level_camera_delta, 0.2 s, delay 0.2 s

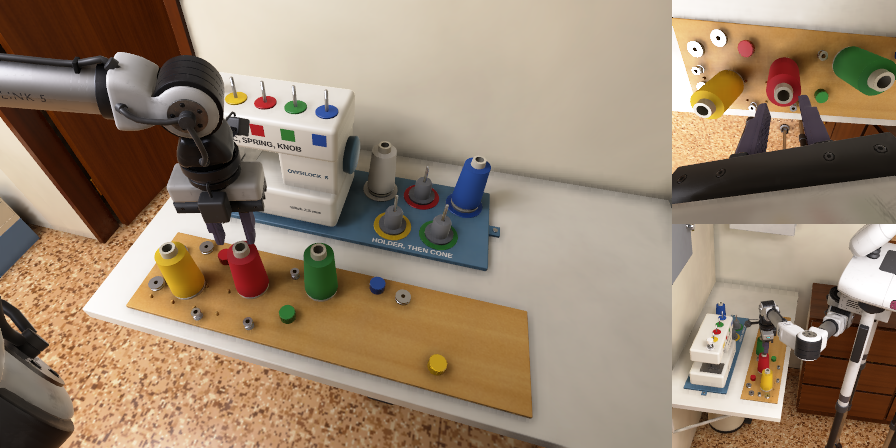R -154 433 351, -1 100 0, 100 1 3, 34. Base. Camera 588, -1 76 65, 100 1 0

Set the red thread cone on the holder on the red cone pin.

R500529504500500500495 B500500500
